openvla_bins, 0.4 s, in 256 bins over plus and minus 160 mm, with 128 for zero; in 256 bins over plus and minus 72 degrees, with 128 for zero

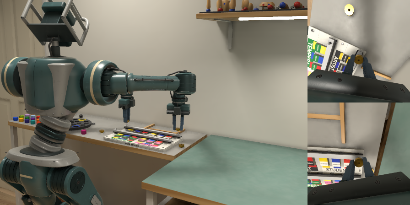R 122 127 1646, -1 98 20, 97 5 -24, 24. L -149 94 1802, -1 98 19, 32 -18 93, 24. Base. Camera 514, 1 -98 -19

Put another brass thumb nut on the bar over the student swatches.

129 135 129 128 128 128 0 129 135 129 128 128 128 0 128 128 128
